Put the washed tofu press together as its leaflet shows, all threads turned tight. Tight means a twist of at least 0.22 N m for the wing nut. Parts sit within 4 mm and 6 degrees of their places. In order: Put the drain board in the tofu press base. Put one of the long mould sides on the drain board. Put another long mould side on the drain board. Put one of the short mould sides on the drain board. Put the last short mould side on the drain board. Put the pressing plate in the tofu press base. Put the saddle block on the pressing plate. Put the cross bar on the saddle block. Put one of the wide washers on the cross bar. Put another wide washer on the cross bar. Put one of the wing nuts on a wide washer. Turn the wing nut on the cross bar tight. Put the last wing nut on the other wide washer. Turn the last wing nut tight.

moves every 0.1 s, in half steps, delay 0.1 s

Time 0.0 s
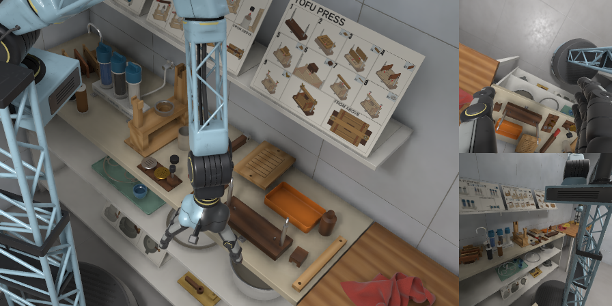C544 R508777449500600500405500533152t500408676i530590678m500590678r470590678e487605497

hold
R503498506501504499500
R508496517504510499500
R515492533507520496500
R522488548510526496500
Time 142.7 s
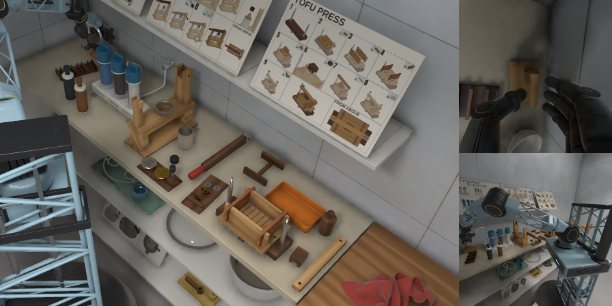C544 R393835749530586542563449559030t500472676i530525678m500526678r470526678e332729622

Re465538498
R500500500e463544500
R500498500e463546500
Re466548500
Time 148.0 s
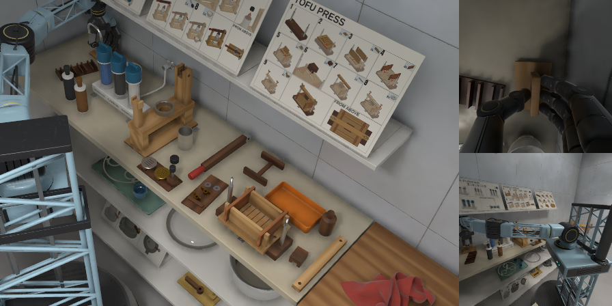C544 R396841751503599513571489570012t500480676i530516679m500516679r470518678e347770637

Rt500500499r500495500
Rt500505499i500496499m500496499r500499500
Rt500513495i500492497m500492498r500496498
Rt500521491i500488495m500488496r500492496
Rt500523490i500488495m500488495r500490495
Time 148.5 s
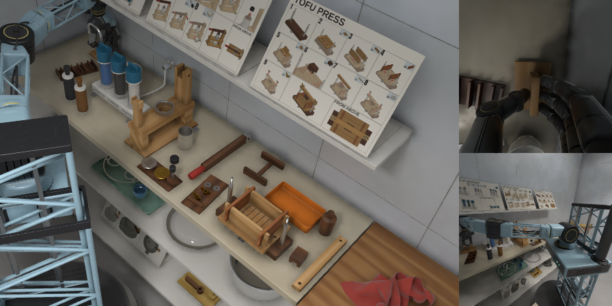C544 R396842751503599513571489570012t500479676i530515678m500515678r470515678e347770637

hold
Rt500521491r500490496
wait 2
R499496499503500497500
R497494497504500493500
R494492497506498492500
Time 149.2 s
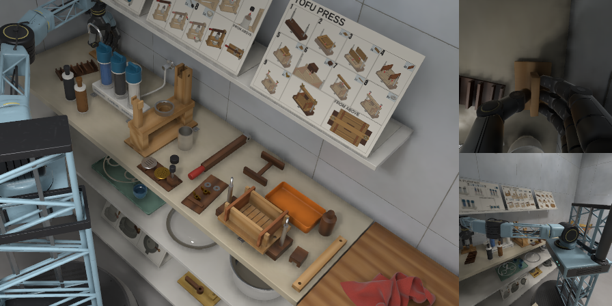C544 R396842751504599513571488569010t500481675i530514678m500514678r470515677e346770637

R494494497506498492500
R497494500509500492500
R496494499509500492500
R496492499507500490500
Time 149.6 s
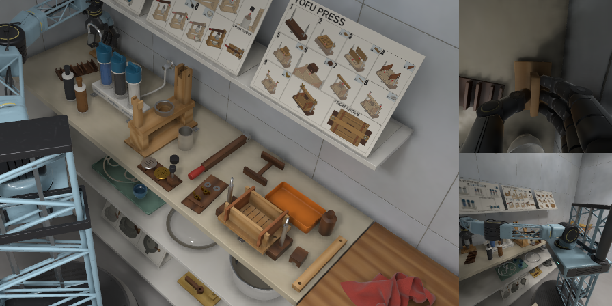C544 R396841751509598518570481569010t500481675i530514678m500514678r470515677e339769634

R494490497506500492500
R494490497507500490500
R494490497509500492500
R493490499507500490500
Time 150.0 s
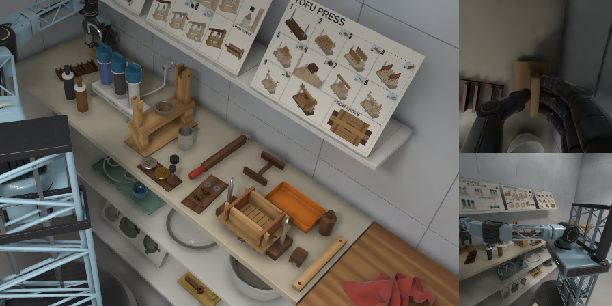C544 R395839751515596523568473568010t500481675i530514678m500514678r470515677e332770632

R494488497507500490500
R492488497509498489500
R492488494510498490500
R489486494510500490500e456516478
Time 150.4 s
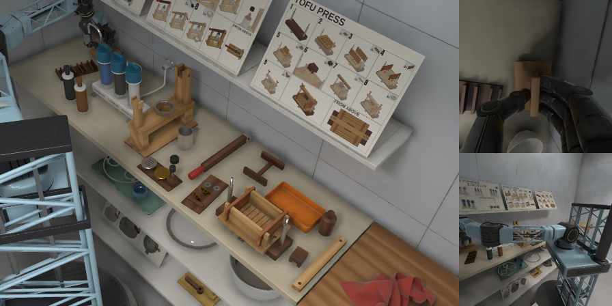C544 R394837751521594528566465567010t500481675i530514678m500514678r470515677e325770629

R486482491510502487500e451514473
R479478487510500487500e447514471
R472470483510500487500e441506466
R468464476509502489500e441502466
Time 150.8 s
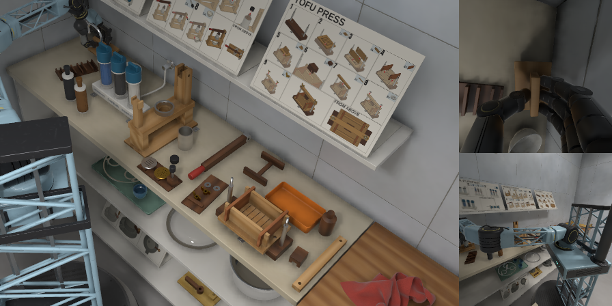C544 R391834749528590535563456564010t500481675i530514678m500514678r470515677e315773624

R459468470504502490500
R454462464
R449462457499502499500
R448460453496502501500e456478464
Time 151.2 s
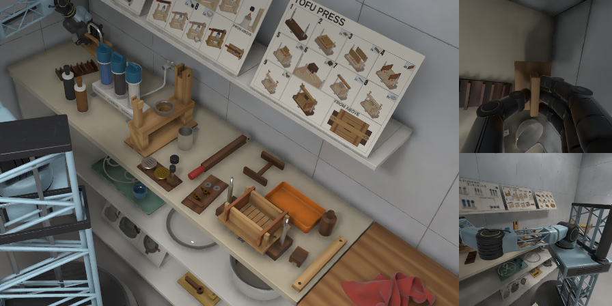C544 R384827743533586538560449562010t500481675i530514678m500514678r470515677e303771616

R447462451494502503500e459480464
R450464451493502504500e464480466
R455462457496502504500
R472480471
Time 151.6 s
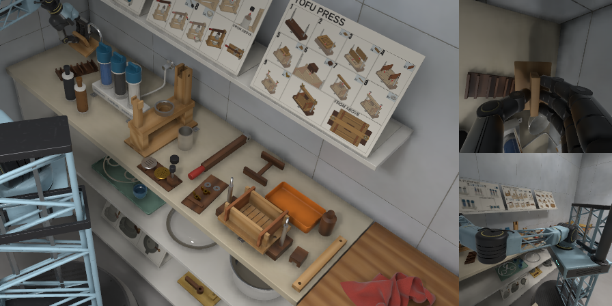C544 R373819734532588536562452562010t500481675i530514678m500514678r470515677e294767608

R487492490
R500500500497500500500
hold
hold
